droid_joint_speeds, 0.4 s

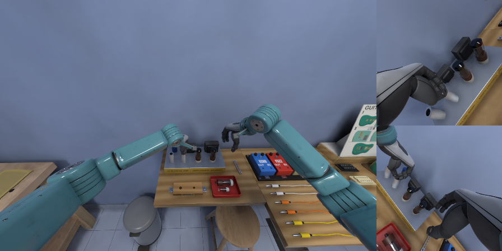R joints 53 34 -36 105 40 -89 29, 543 -197 217, 0 0 -100, 98 21 0, 49, tips 15 15 125, 24 78 125, 6 79 126. L joints 68 11 -71 74 34 -69 50, 590 13 123, 0 0 -100, -98 21 0, 0, tips 16 -44 121, 23 -55 123, 6 -55 123. Torso joints 384. Base. Camera 132 -2 608, 82 -2 -57, -2 -100 0

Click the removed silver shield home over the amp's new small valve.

[0.01, -0.01, 0.00, -0.02, 0.00, 0.01, -0.01, 0.49, 0.000, 0.000, 0.000, 0.000, 0.000, 0.000, 0.000, 0.000, 0.000, -0.05, -0.02, -0.02, -0.07, -0.04, 0.08, -0.01, 0.88, 0.000, 0.007, 0.002, 0.000, 0.003, 0.001, 0.000, -0.005, 0.001, -0.001, 0.000, 0.000, 0.000]
